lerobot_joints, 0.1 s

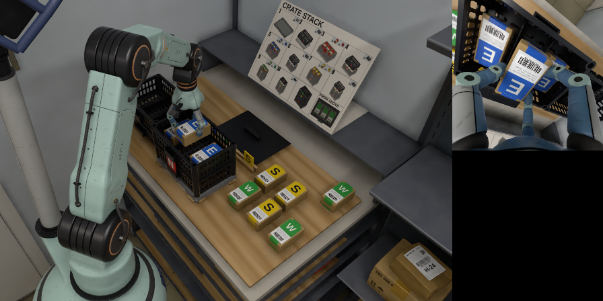R joints -32 21 102 -3 53 -56, 407 257 212, -1 0 -100, -1 100 0, 64, tips 0 -47 147, 31 20 146, -31 19 146. Torso joints 312. Base. Camera -100 -584 1091, 43 55 -71, 79 -61 0
{"j1.pos": -32.5, "j2.pos": 21.0, "j3.pos": 102.0, "j4.pos": -3.3, "j5.pos": 53.2, "j6.pos": -56.1, "grip.pos": 45, "thumb_x.pos": 0.0, "thumb_y.pos": -46.6, "thumb_z.pos": 146.8, "index_x.pos": 30.7, "index_y.pos": 20.2, "index_z.pos": 146.0, "middle_x.pos": -30.9, "middle_y.pos": 19.4, "middle_z.pos": 146.1, "t1.pos": 311.8, "forward.pos": 0.0, "left.pos": 0.0, "turn_left.pos": 0.0}

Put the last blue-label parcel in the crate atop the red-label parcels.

{"j1.pos": -32.3, "j2.pos": 21.8, "j3.pos": 102.5, "j4.pos": -3.2, "j5.pos": 51.9, "j6.pos": -56.2, "grip.pos": 34, "thumb_x.pos": 0.0, "thumb_y.pos": -29.1, "thumb_z.pos": 143.6, "index_x.pos": 27.6, "index_y.pos": 7.1, "index_z.pos": 143.8, "middle_x.pos": -30.4, "middle_y.pos": 9.0, "middle_z.pos": 144.8, "t1.pos": 311.8, "forward.pos": 0.0, "left.pos": 0.1, "turn_left.pos": 0.0}
